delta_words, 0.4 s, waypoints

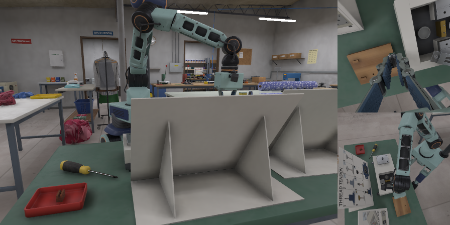R 231 186 813, -3 100 1, -97 -2 -24, 13. Base. Camera 318, 0 20 98, 100 0 0

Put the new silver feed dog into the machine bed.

R left 114 up 2 near 49 tipright 1 close 13 B500500500
